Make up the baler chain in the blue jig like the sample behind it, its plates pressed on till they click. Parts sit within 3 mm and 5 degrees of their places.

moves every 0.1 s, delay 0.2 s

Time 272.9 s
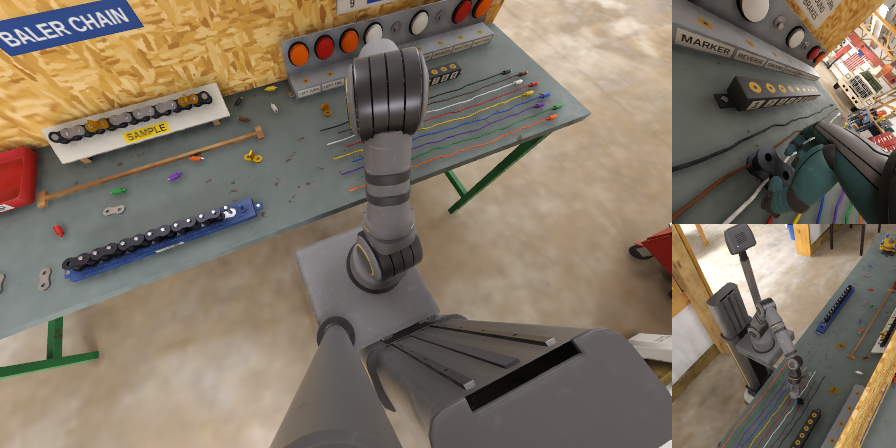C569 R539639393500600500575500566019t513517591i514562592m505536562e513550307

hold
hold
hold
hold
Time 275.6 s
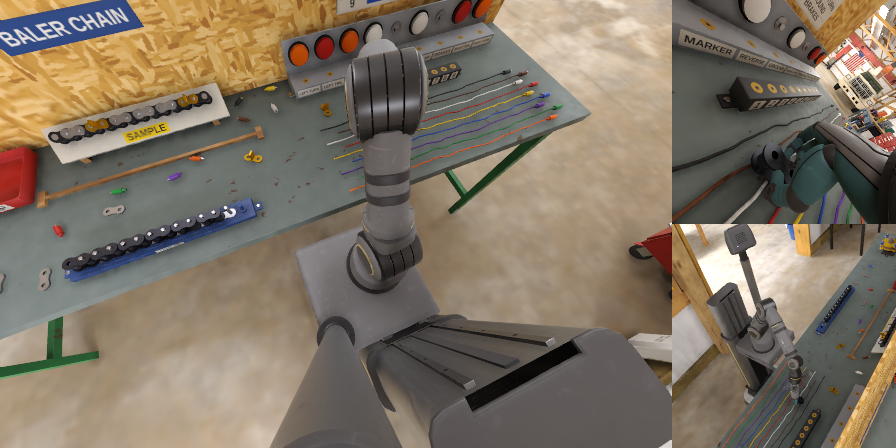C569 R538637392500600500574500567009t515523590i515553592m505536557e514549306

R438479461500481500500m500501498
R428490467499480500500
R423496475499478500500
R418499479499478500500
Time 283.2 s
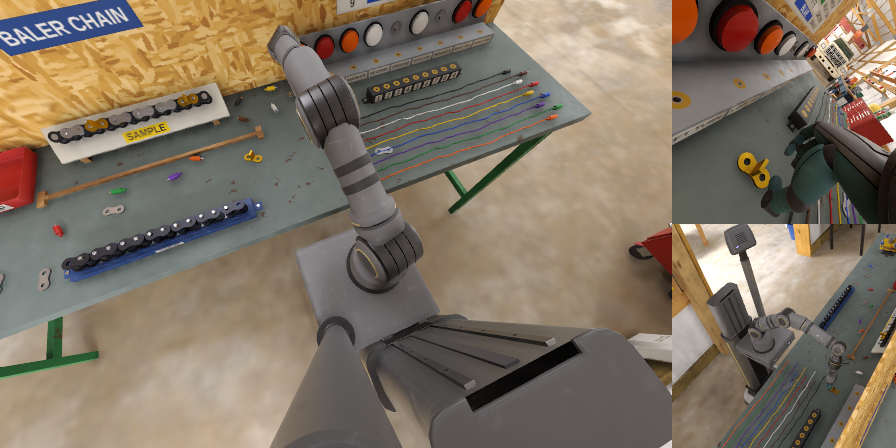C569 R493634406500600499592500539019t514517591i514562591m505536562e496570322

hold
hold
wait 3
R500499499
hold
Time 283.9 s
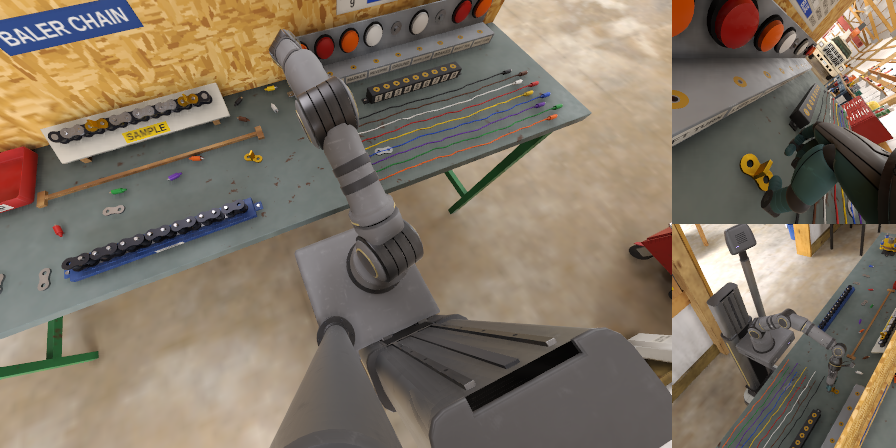C569 R493635407500600500592500539019t514517591i514562591m505536562e496570322

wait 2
R500502502
R499505504
R498511505
R498516505500499501500
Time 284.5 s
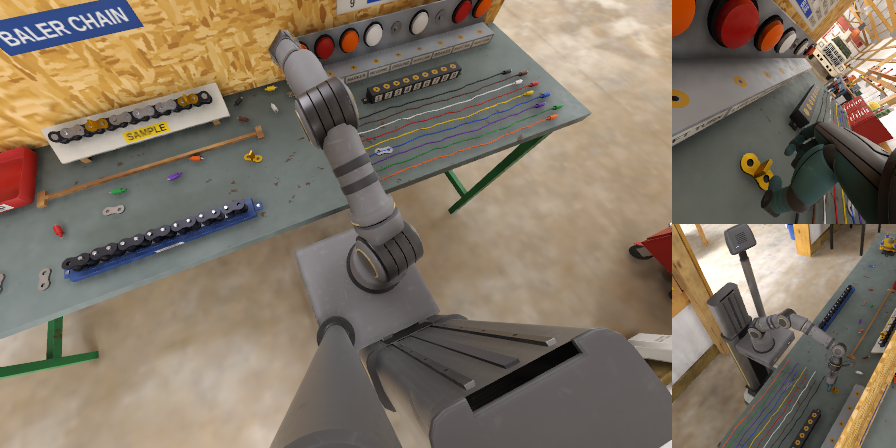C569 R492635407500600500592500539019t514517591i514562591m505536562e496570322

R499521503
R500523502
R500520500
R501515500
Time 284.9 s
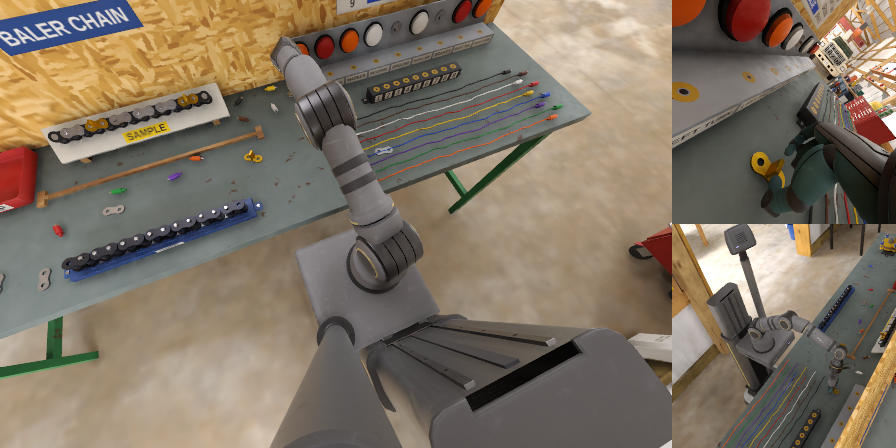C569 R492641408500600500592500539019t514517591i514562591m505536562e495573324

R501509500
hold
hold
hold
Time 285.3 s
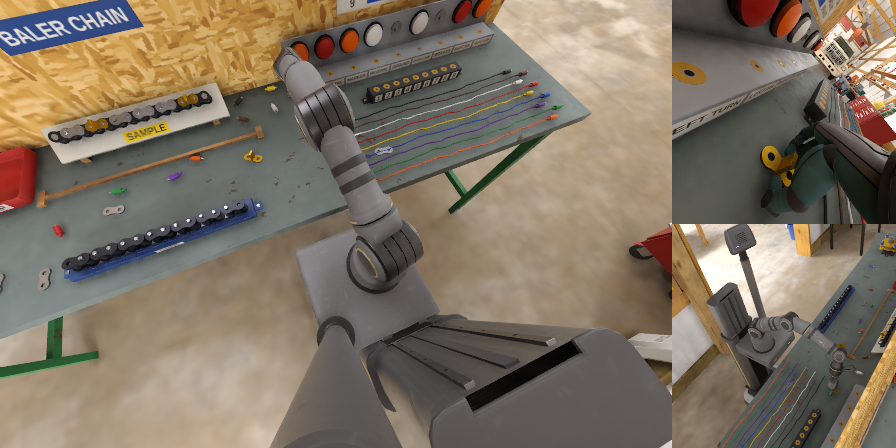C569 R492645408499600500592501539019t514517591i514561591m505536562e494574325

Rt500505500i500496501
R500500500
Ri500496501
Ri501495500
Rt501502500i501495500
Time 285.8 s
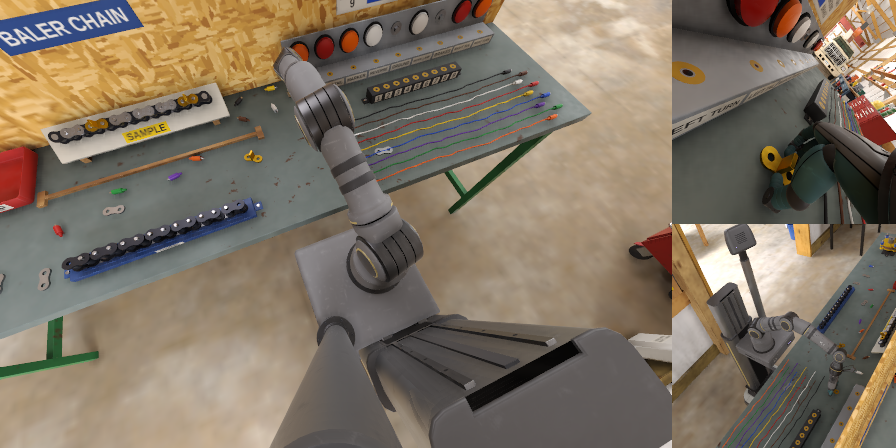C569 R492645408499600500592500539014t514521591i514558591m505536562e494575325

Ri501495500
Rt500503500i500495501
Rt500503500i500495501
Rt500500499i500499499
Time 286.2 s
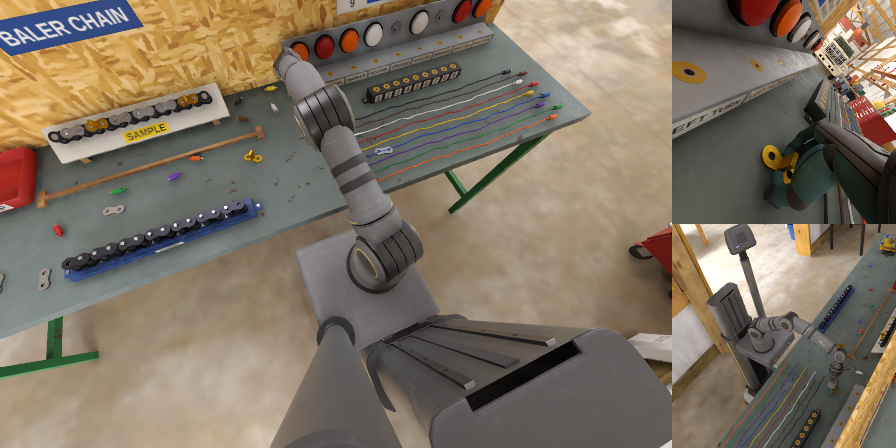C569 R492645408499600500592500539009t515523591i515553591m505536562e494575325

Rt500503498i500497498m500500498
Rt500506496i501494496m500500497
Rt501507497
R501494500t501508497i502492497m500500497
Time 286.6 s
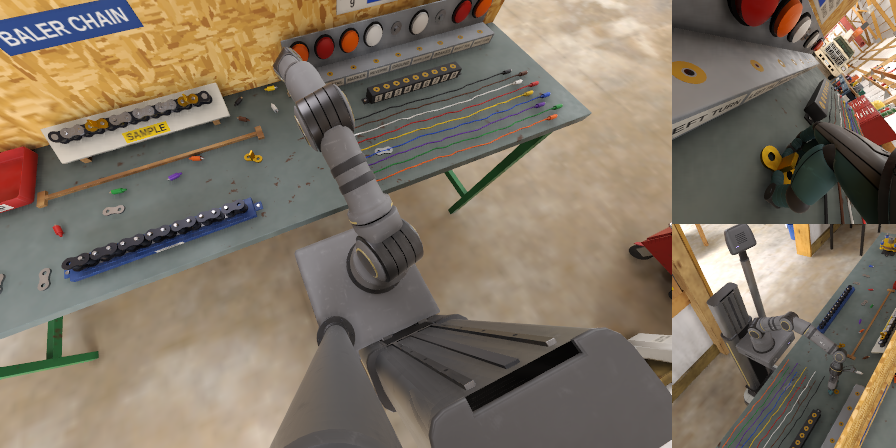C569 R492646408499600500592501539008t514523590i515552591m505536561e494575325

R501483500m500500497
R502464498
R504446493m500500497
R508442482
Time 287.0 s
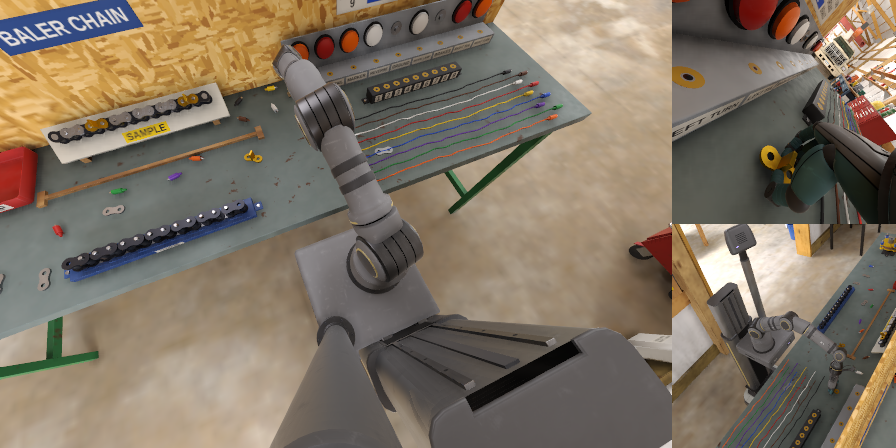C569 R492643408499600500592501539007t515524590i516552592m505536557e495574324

R513453468
R516471461499500499500i500492496m500500498
R516486462
R512495472
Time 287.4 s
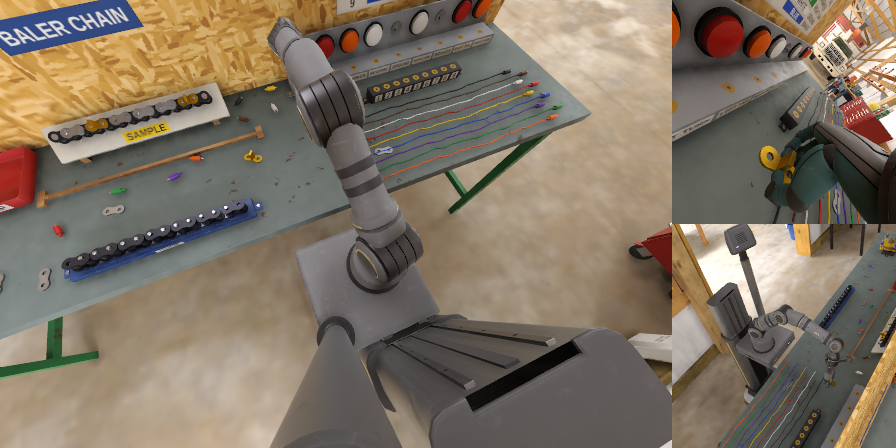C569 R494627402499600501592501539007t515524591i516552592m505536555e497564318

R507499484m500501499
hold
hold
hold
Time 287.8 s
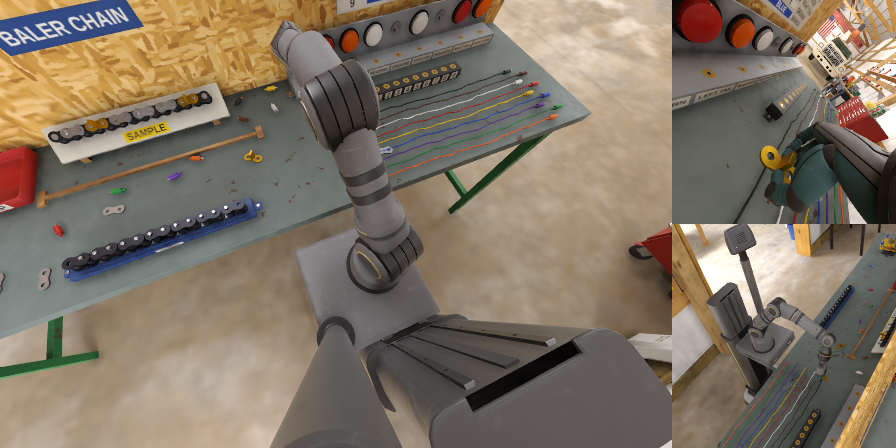C569 R498624393500600500592500540007t515524591i515552592m505537553e500556310

hold
B497501500
B487505500
B473509500
B459514500
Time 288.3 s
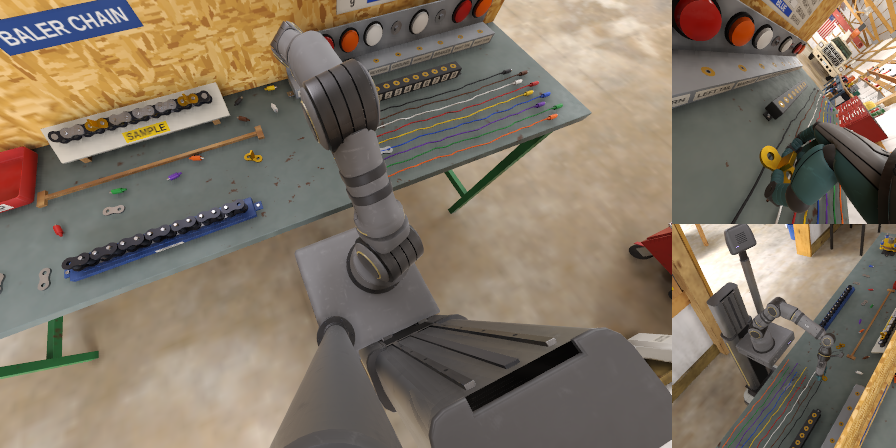C569 R498625392500600499592500539008t515524591i515552592m505537553e501555309

B449517500
B443520500
B442520500
B445519500
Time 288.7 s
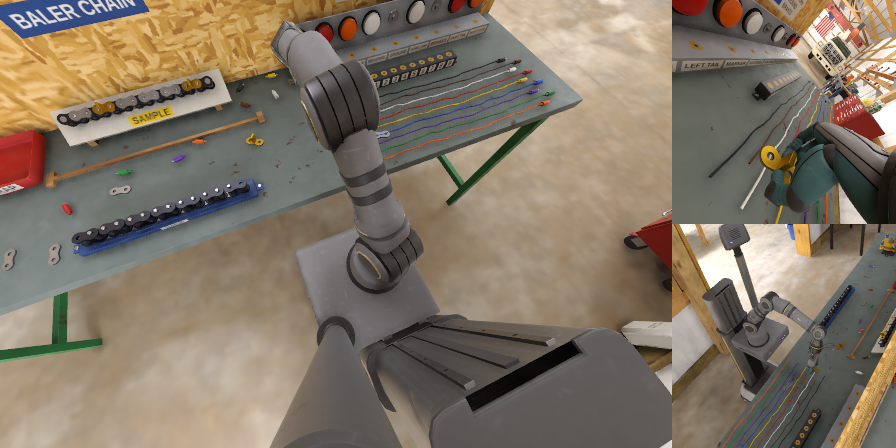C569 R500624392500600499592500540008t515524591i515552592m505537553e504555311

B452516500
B463513500
B476508500
hold
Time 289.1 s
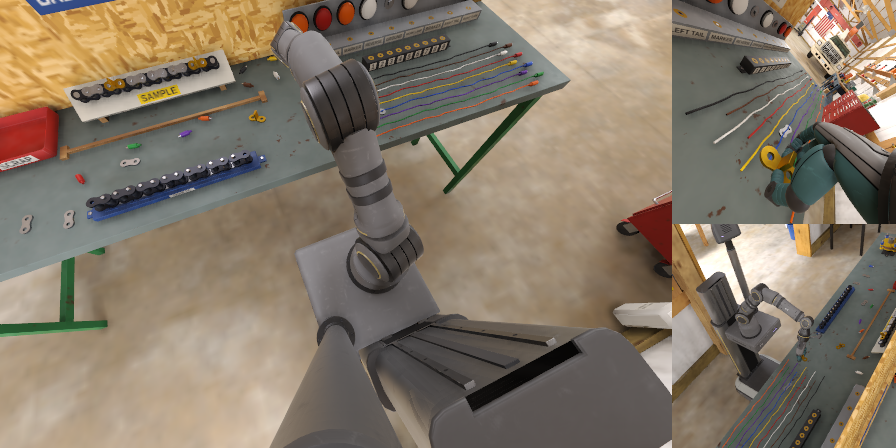C569 R497624394500600500592500539008t515524591i515552592m505537553e500555313

R501501503
hold
hold
hold
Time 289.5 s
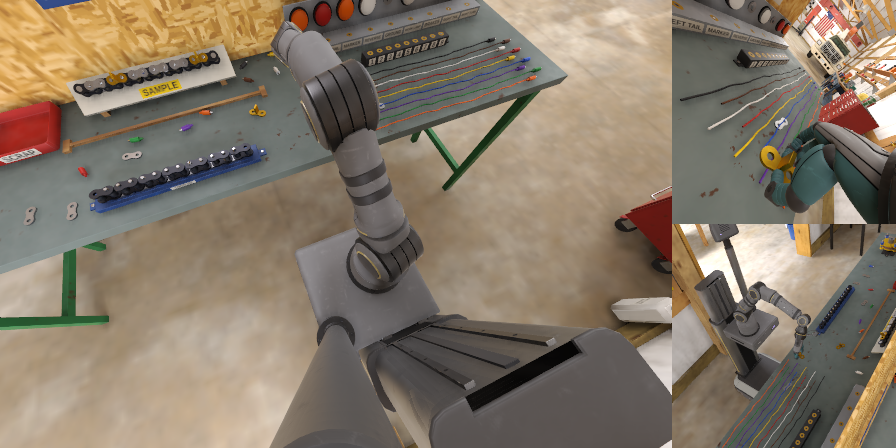C569 R501627397500600499592500540008t515524591i515552592m505537553e504557313

hold
hold
R491504496500496500500
R479508490500490500500
R460509481500480501500t500507497i502491495
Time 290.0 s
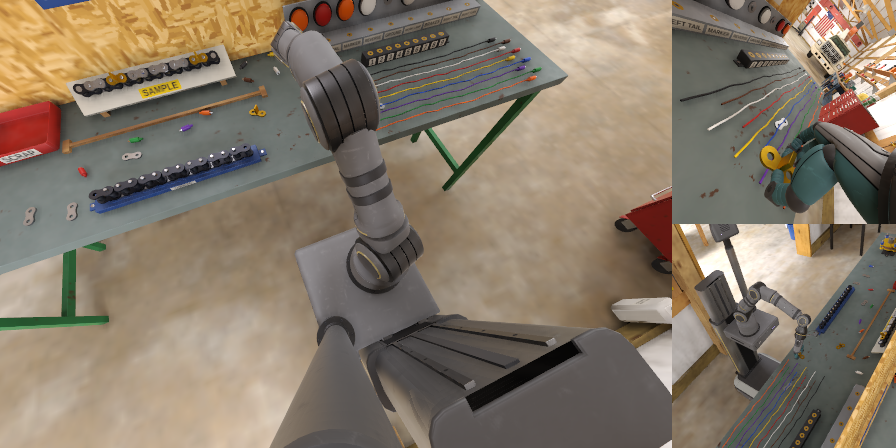C569 R501626396500600500592500540008t515524591i515552592m505537553e504557313

R445506473500471501500
R436503469500464502500
R434501467500460502500
R436500469500459502500
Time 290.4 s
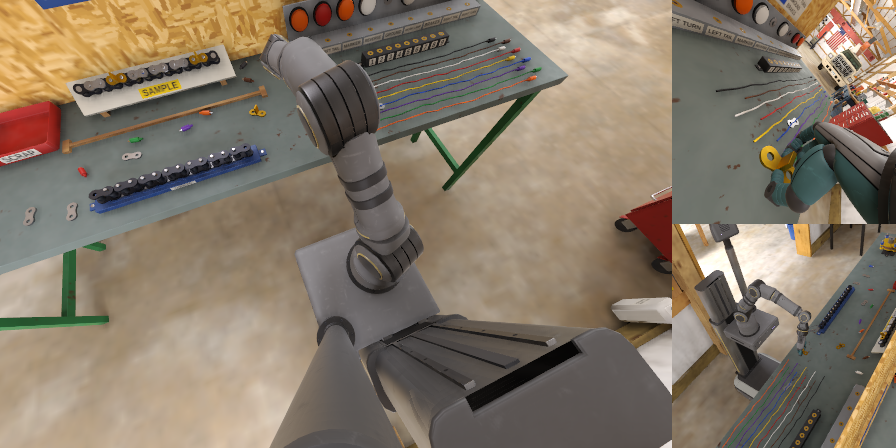C569 R488629390500600499581501559008t515524591i515552592m505537553e503554306

R438499470500458502500
R440499471500458503500
R440499471500458503500
R440499471500458503500
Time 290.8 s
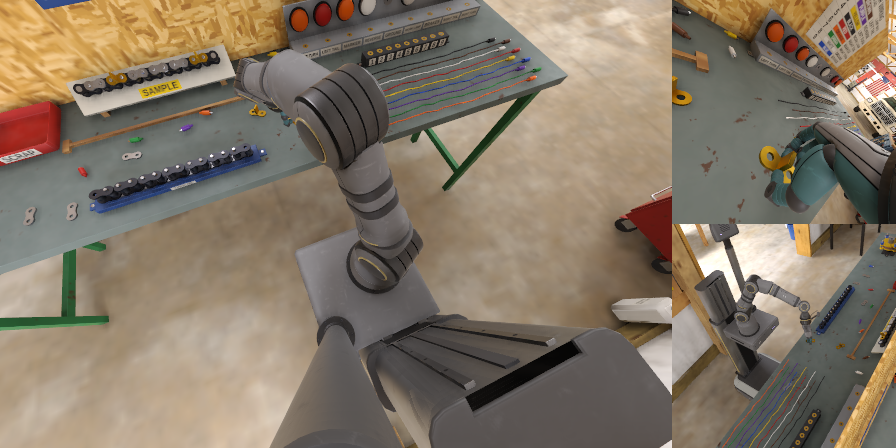C569 R470629381498600499551502586008t515524591i515552592m505537553e504551301

R438499470500458503500
R436500469501459503500
R435500469501461503500
R440501471501467502500
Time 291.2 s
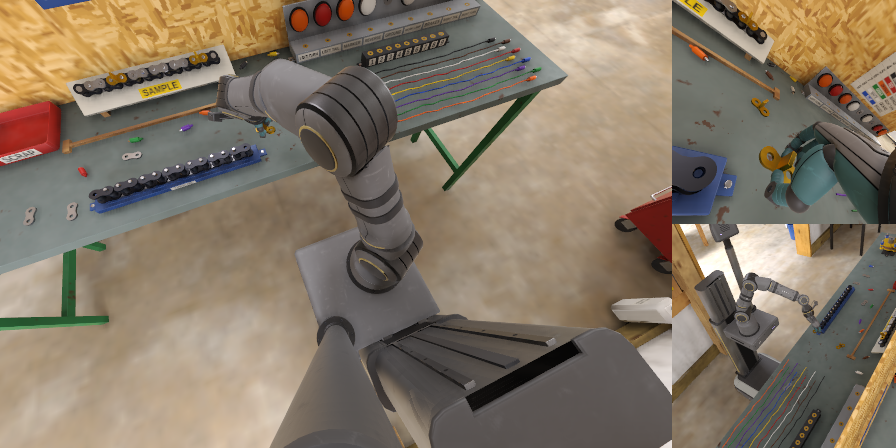C569 R447629371496600498501502600008t515524591i515552592m505537553e505550298

R449503475501474502500
R465507483500483502500
R480510490
R492508496500496501500
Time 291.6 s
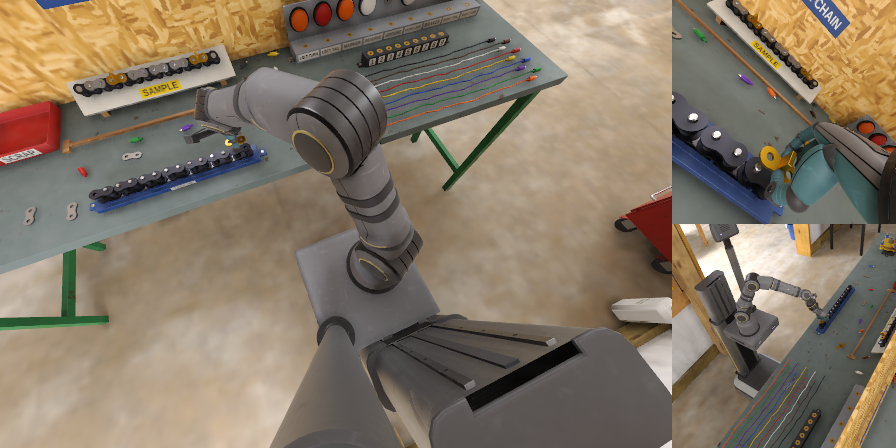C569 R429630361495600498465501594008t515524591i515552592m505537553e502552299

hold
hold
R501500501
hold
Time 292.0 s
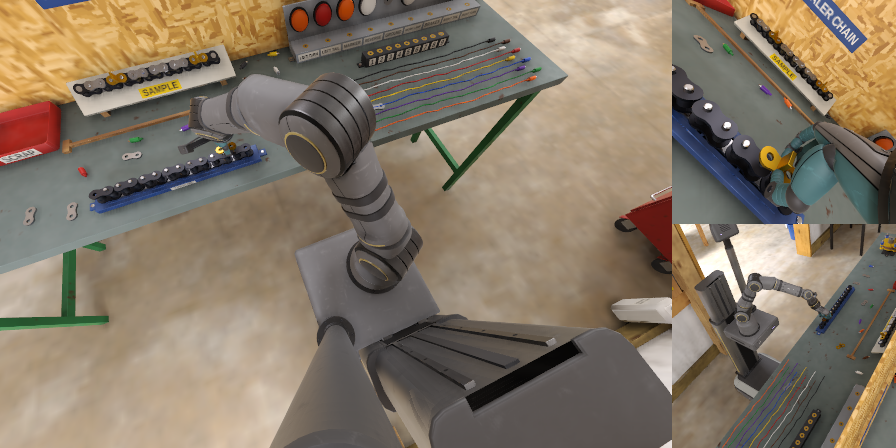C569 R425632360495600497460500592008t515524591i515552592m505537553e500552299

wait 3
R501500501
hold
hold
R502501500500500501500
R503503500500499502500
R503504500
R502505500
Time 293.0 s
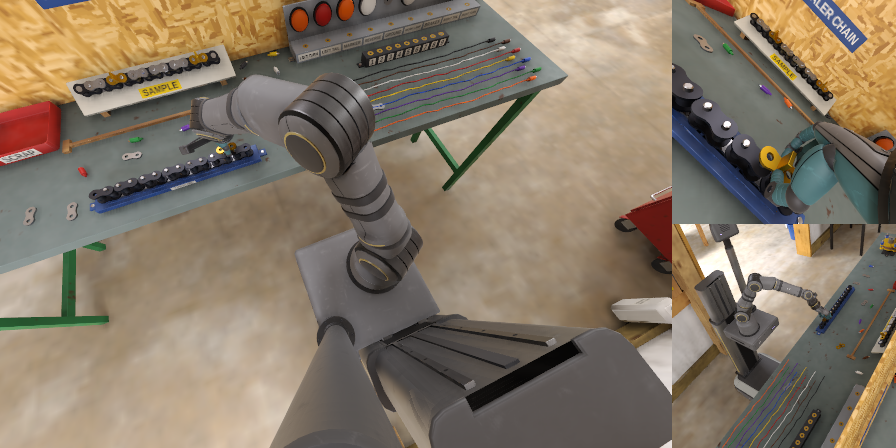C569 R425633360494600497460500592008t515524591i515552592m505537553e500552299

R501505500
R500506500
hold
hold
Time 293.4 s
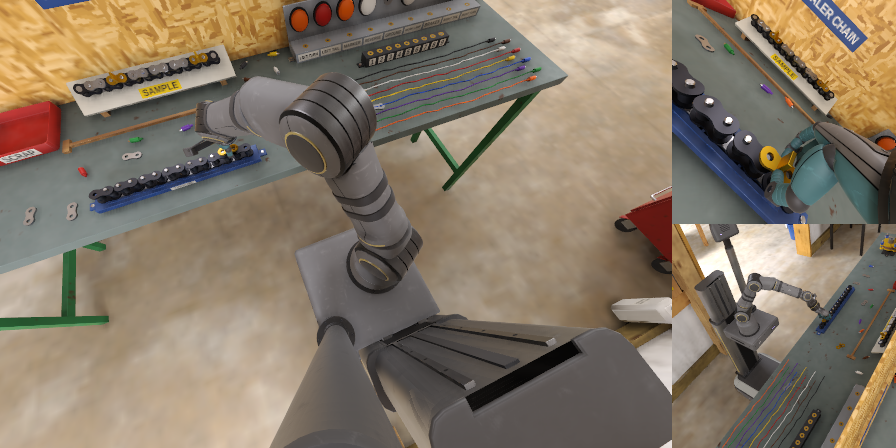C569 R425635360493600497459499591008t515524591i515552592m505537553e500552299

R501501501
hold
hold
R501503501t501513495i503486491m500500501
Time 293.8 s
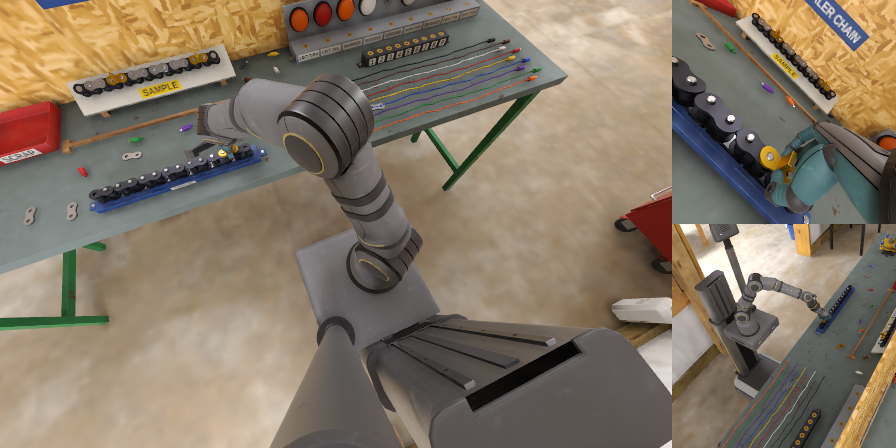C569 R425635360493600497459499591008t515524591i515552592m505537553e500553300

R501506501t502521488i505479484
R501509500t503525486i506477481
R501511500t503525485i506476481m500500499
R501512500
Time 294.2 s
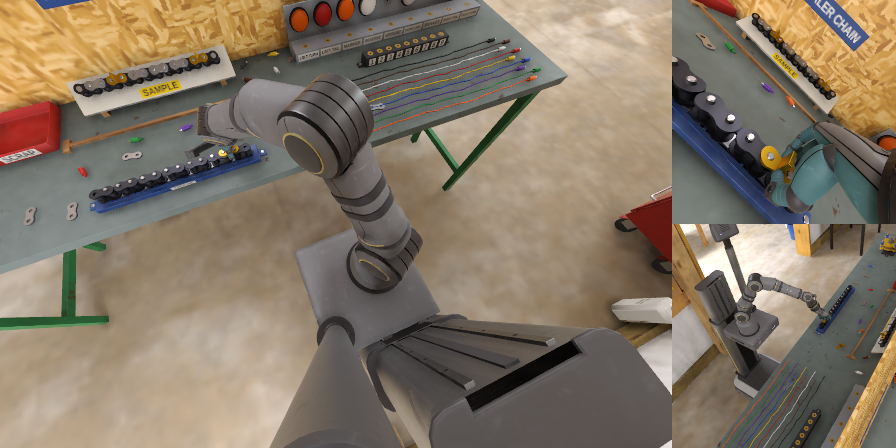C569 R425636360493600498459499591008t515524591i515552592m505537554e500553300

hold
Rt503526485i506476483
hold
hold
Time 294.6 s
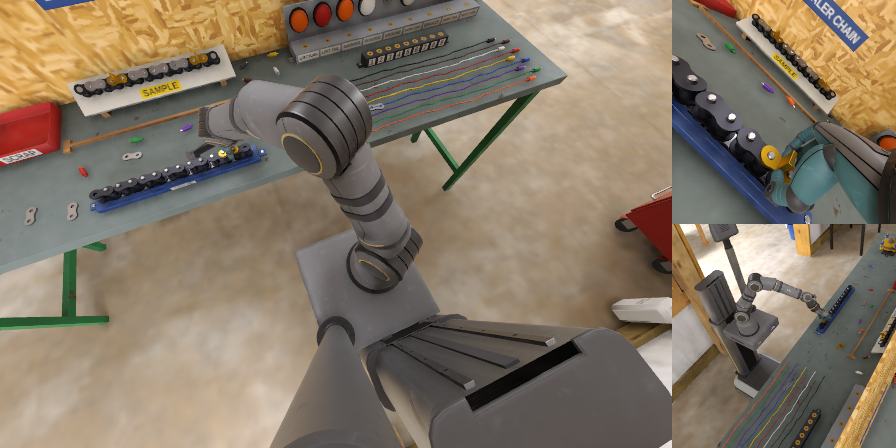C569 R425636360492600498459499591008t515524590i515552591m505537553e499553300

R501505501t501514494i503486493
R501501501t501500500i500499500
R501500501t500499500i500501500
R500497501t499498500i499502500
R501487501t499497500i499503500
R502476502t499496500i499503500
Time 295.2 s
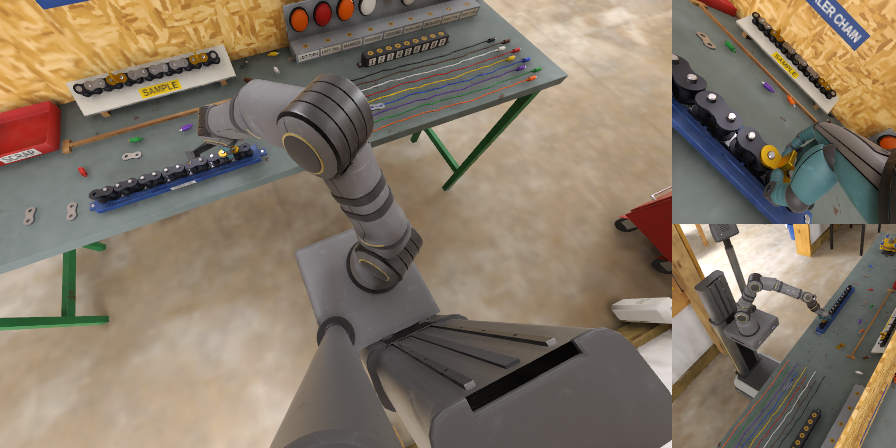C569 R425636360493600497459499591009t516524590i515553592m505537553e500553300

R508468504t499495500i499505500m500499504
R518467509t499498500m500500505
R538475519499502500500m500500506
R556484528499503499500m500500505
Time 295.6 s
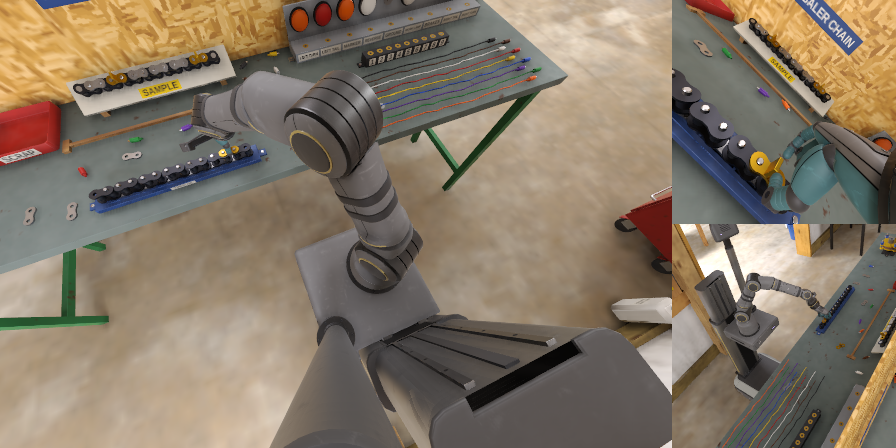C569 R426629360493600497460499591015t514519590i514557592m505537555e502551299

R569492535500504499500m500500504
R575497538500503499500m500500503
R577499539500504498500
R577500539500504498500
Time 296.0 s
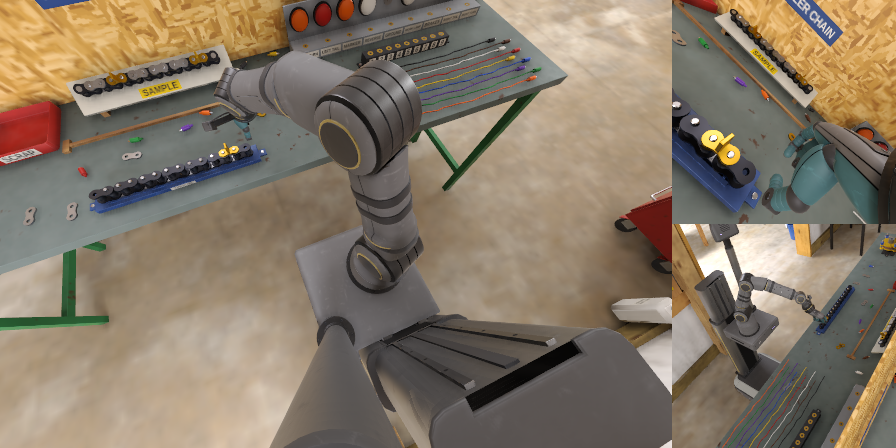C569 R443624369493600497462500593016t514519590i514559592m505537561e511548297

R577500539500505498500
R577500538501505498500
R577500538501505498500
R577500538501505498500
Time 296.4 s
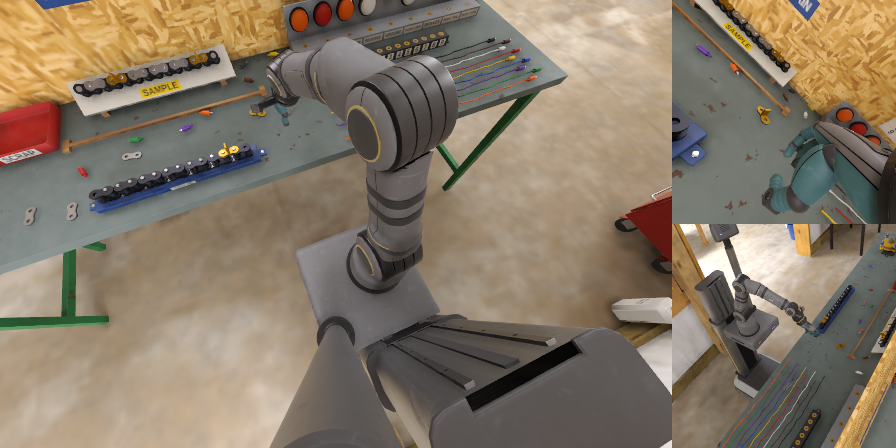C569 R468624381495600498467501594016t514519590i514559592m505537562e518546297

R577500539500505498500
R577500539500504498500
R576500539500504498500
R576500538501504498500
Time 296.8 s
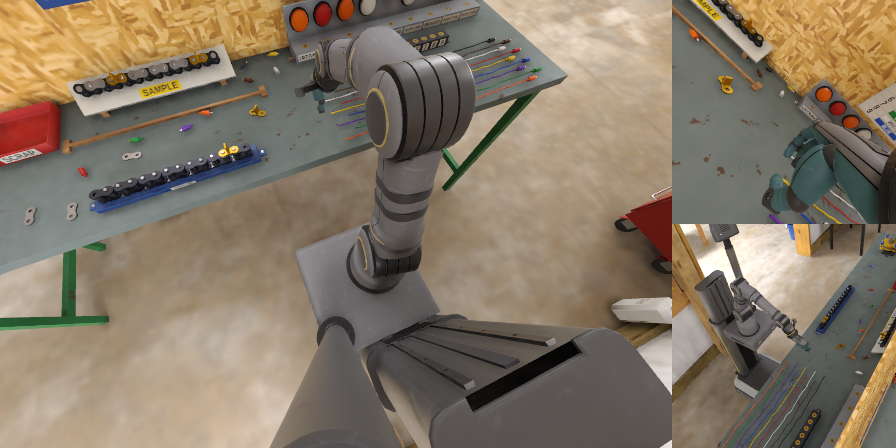C569 R492624393496600498472501596016t514519590i514559592m505537562e523546300

R576501538501504498500
R576503537501504498500
R572512535501504498500
R564523532501504499500
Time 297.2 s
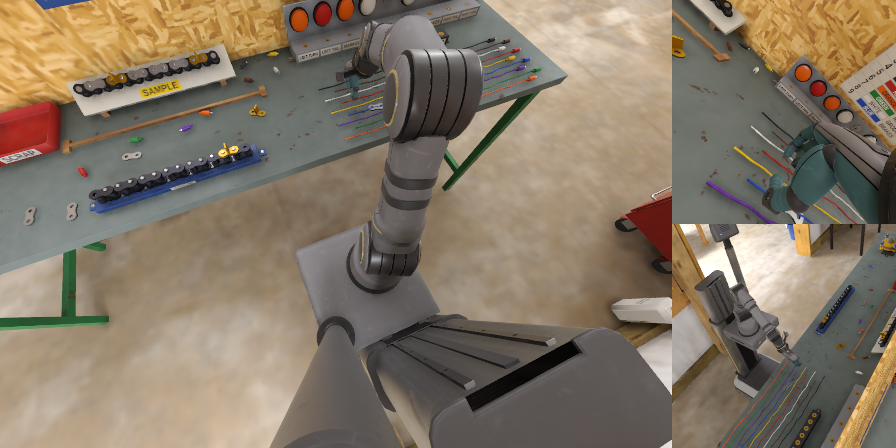C569 R517624405498600499476501597016t514519590i514559592m505537562e528549307

R548533524
R531538516501502499500
R516534508500502499500
R507526503
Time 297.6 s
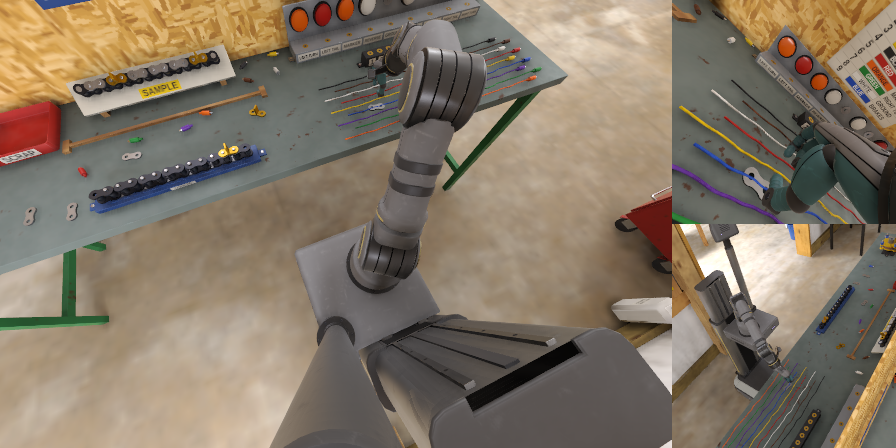C569 R536631415499600499480501598016t514519590i514559592m505537562e536555317

R502515501
hold
hold
hold
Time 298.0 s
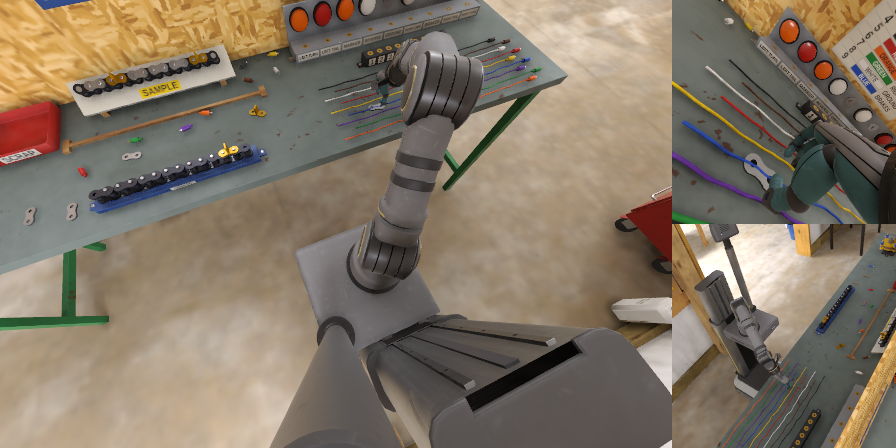C569 R539639416500600499481501598016t514519590i514559592m505537562e538559321

hold
R500500500
hold
hold
R499500499
hold
R499500500
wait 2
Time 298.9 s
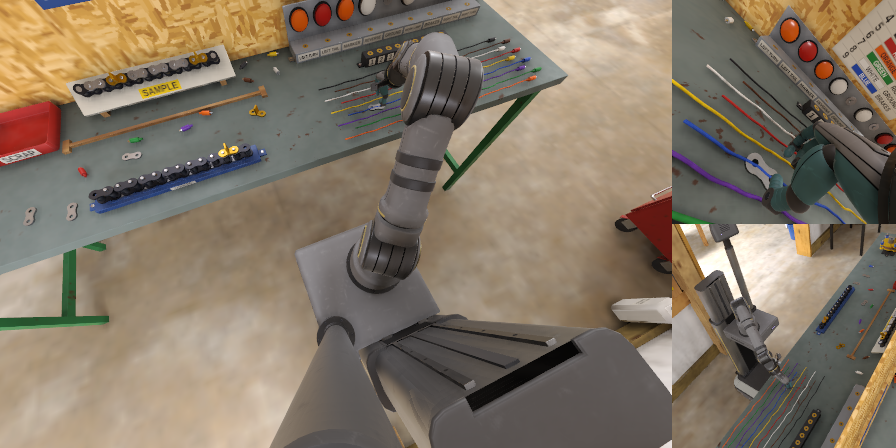C569 R539640416500600499481501598016t514519590i514559592m505537562e538559321

hold
R498505499501499500500
R497511498
R496517497
R497520498
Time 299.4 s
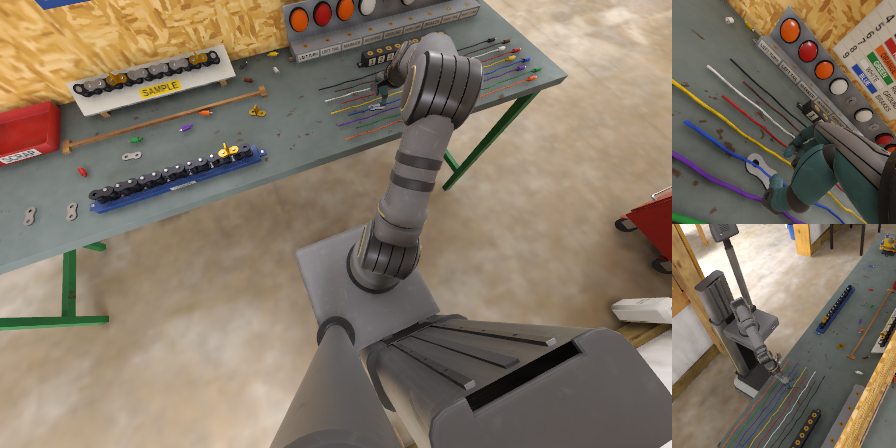C569 R539640416500600499481501598016t514519590i514559592m505537562e538559321

R498517499
R499513500
hold
R500503500
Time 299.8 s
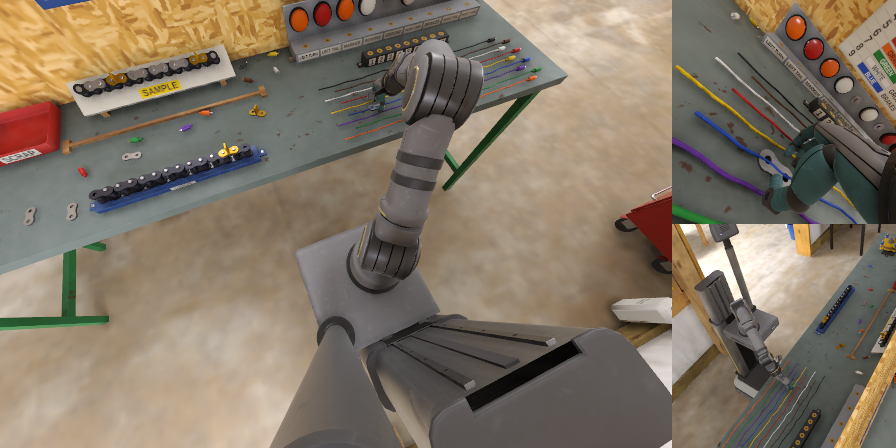C569 R538646415500600500481500598016t514519590i514559592m505537562e539560322

hold
hold
Rt501505500i501495500
hold
hold
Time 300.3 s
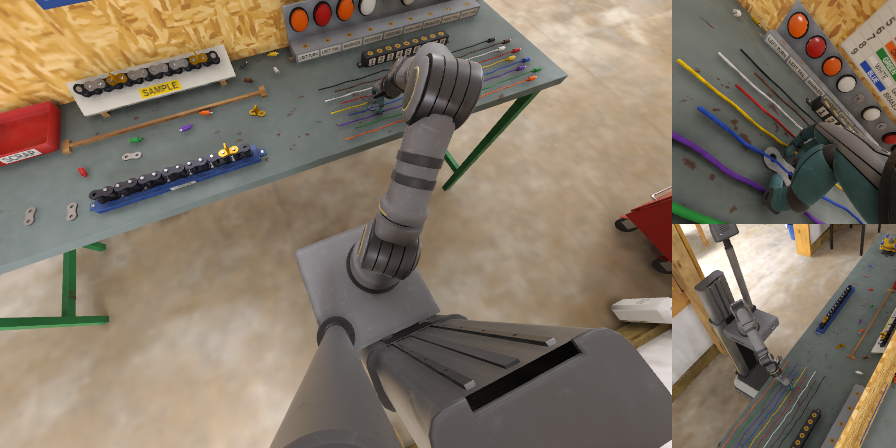C569 R537647415500600500480500598016t514519590i514559591m505537562e539561323

Ri500495500
Rt500502500
Rt500501500i500498500
Rt499500499i500499499
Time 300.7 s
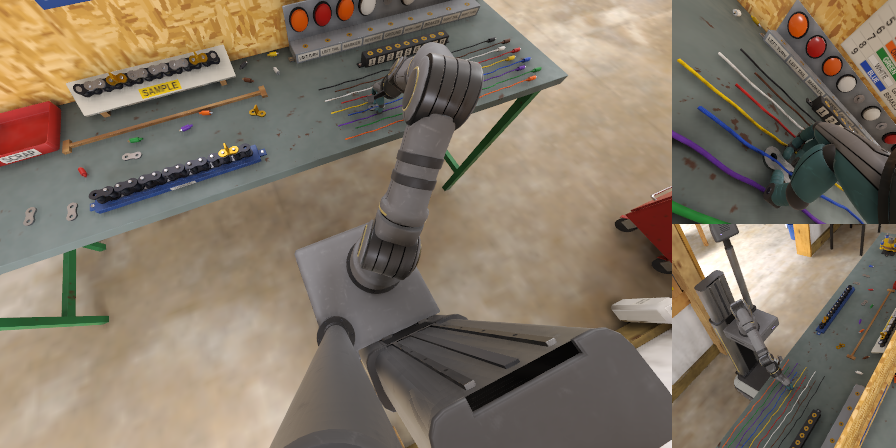C569 R537647415500600500480500598009t515524590i515554591m505537562e540561323

Rt500501499i501497499m500500498
R500496500t500503499i501496499m500500497
R500487500
R500473501t500504499i500496499m500500498
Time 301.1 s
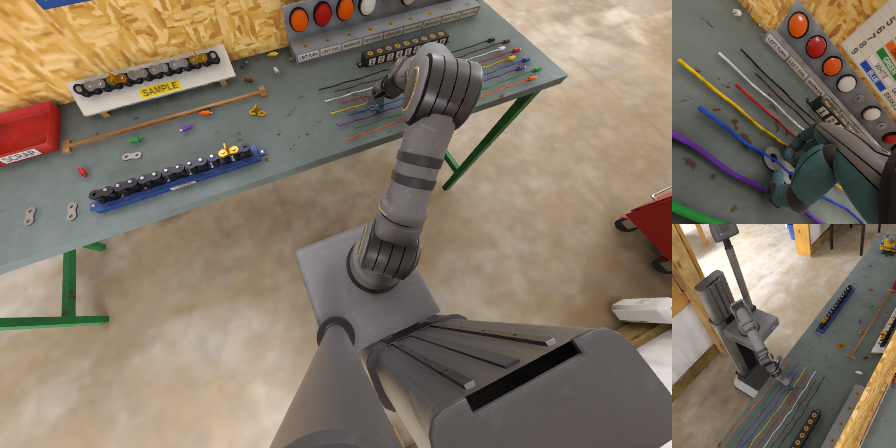C569 R537647415500600500480500598008t514524590i515553591m505537562e539561323

R500457501t500505498i500495498m500500498
R500447501t501506498i501494498m500500498
R500443500
R500449500t501507497i501493497m500500498
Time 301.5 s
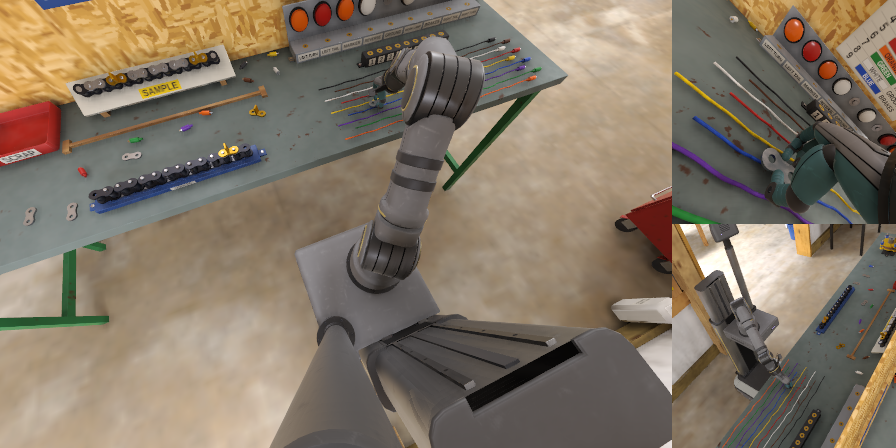C569 R537639415500600500481500598008t514524591i515552592m505537558e537557319

R500461500t501508496i501492496m500500498
R500474500
Rt501509496i502491496m500500498
hold
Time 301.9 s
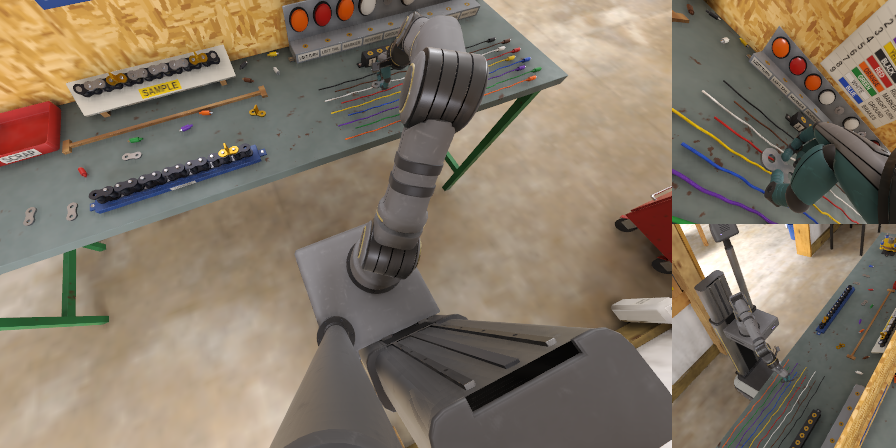C569 R537624416500600500480500598008t515524591i515552592m505537556e536555316

hold
Rt500509496m500501498
hold
hold
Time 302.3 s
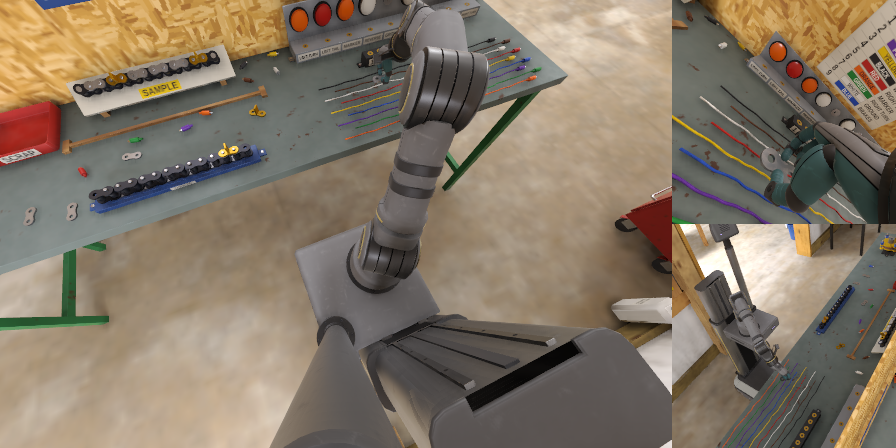C569 R537621415500600500481500598007t515524591i516552592m505537554e535554315

B500504500
B500511500
B500520500
B500528500
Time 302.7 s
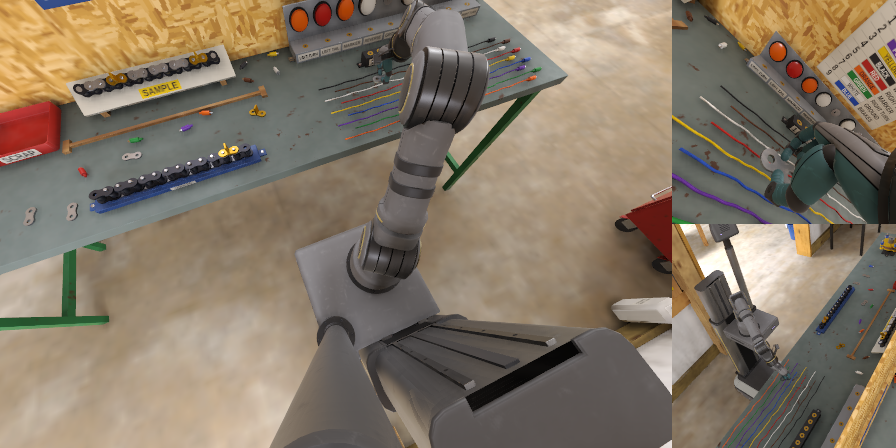C569 R537621415500600500481500598008t515524591i516552592m505538553e535554315

B500536500
B500543500
B501550500
B501556500
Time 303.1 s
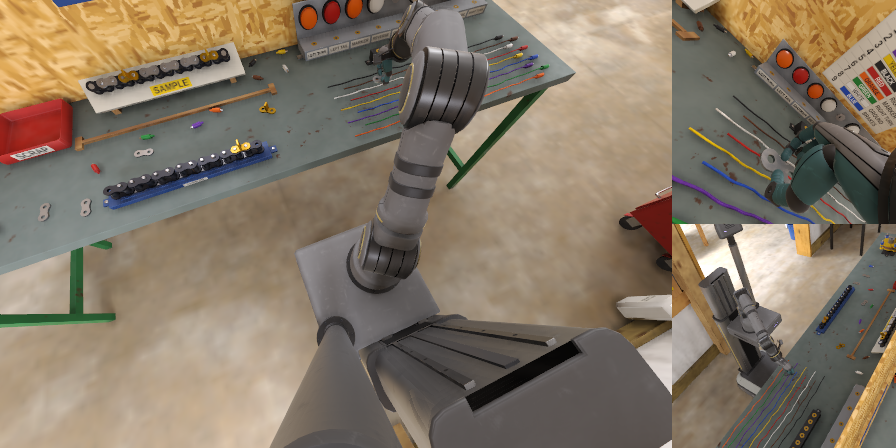C568 R534617414500600500481500598008t515524591i516552592m505538553e529550313

B500562500
B500566500
B500569500
B500572500
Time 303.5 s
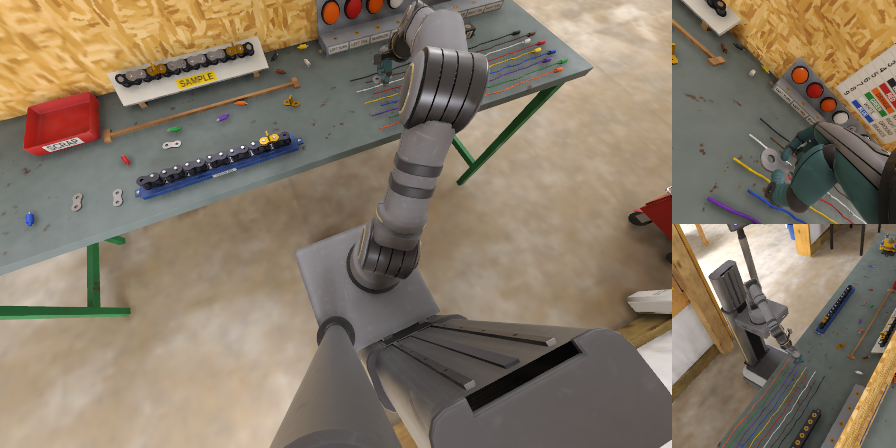C568 R531620415500600500481500598008t515524591i516552592m505538553e527553314

B500574500
B501574500
B501574500
B500573500
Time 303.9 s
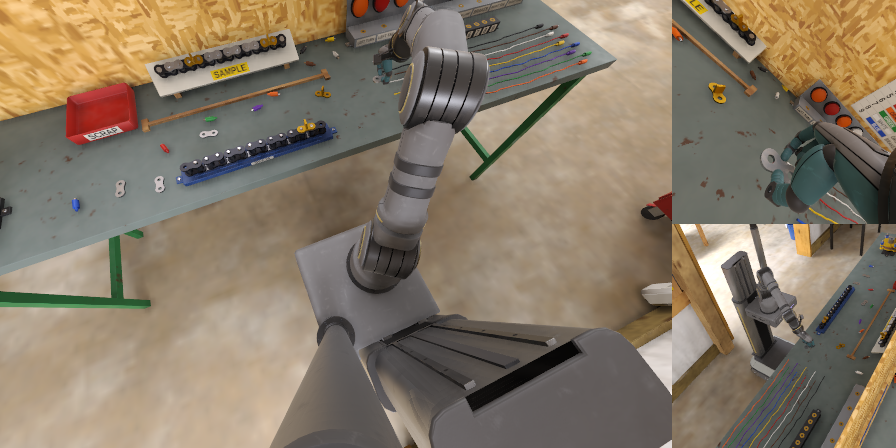C569 R534620411500600500479500598008t515524591i516552592m505538553e533553311

B500571500
B500567500
B501563500
B500559500
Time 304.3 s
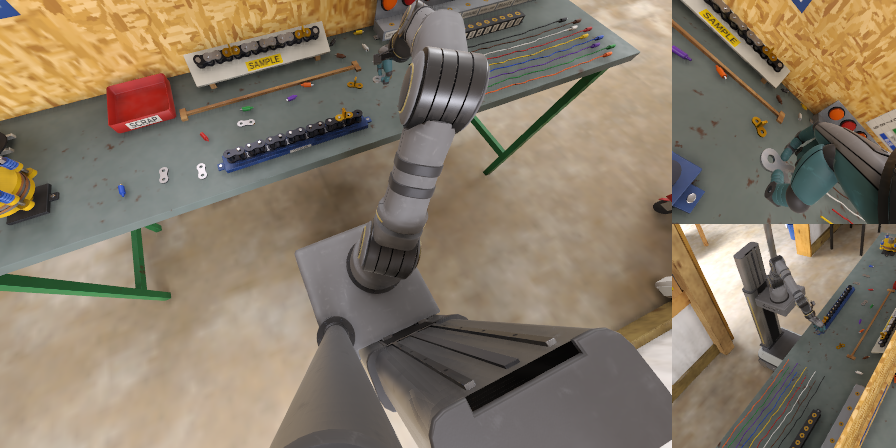C568 R526619413500600500480500598008t515524591i516552592m505538553e525552313

B500553500
B500547500
B500539500
Rt502509497i501491495 B500532500
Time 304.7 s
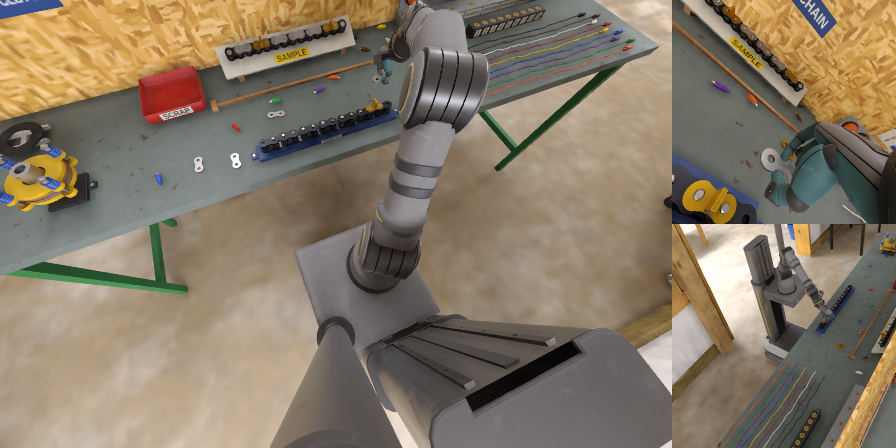C569 R529619415500600500479500598008t515524591i516552592m505538553e529552315

B500524500
B500516500
R501500501 B500507500
hold
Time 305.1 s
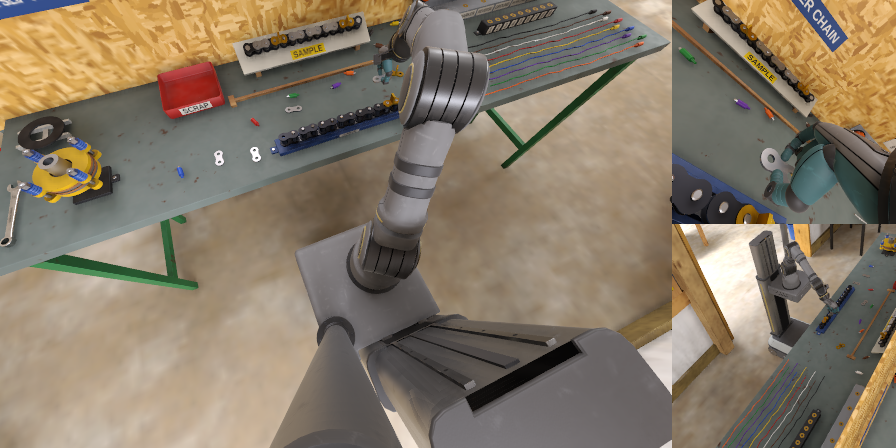C568 R534617415500600500480500598008t515524591i515551592m505538553e532550315

hold
R499505494500498501500
R497509486499495502500
R495512474498490504500
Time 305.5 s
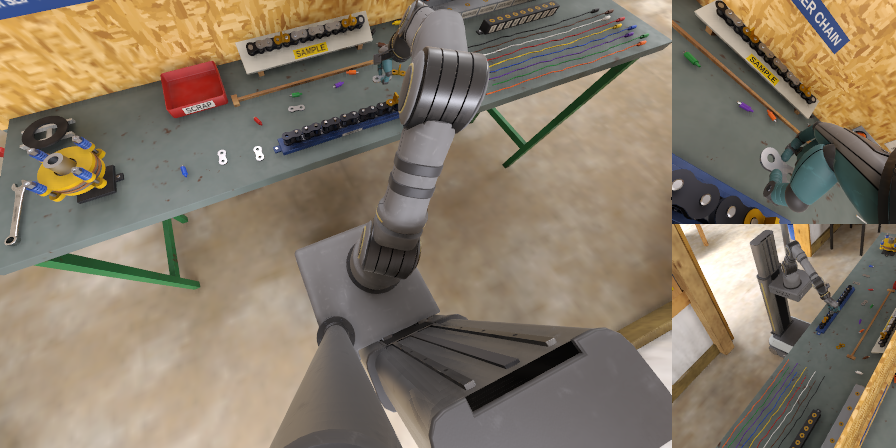C569 R537617415500600500481500598008t516524592i515551592m505538553e534550315

R494513465498486506500
R495517467498486507500
R496522475499488506500
R498523487499492504500
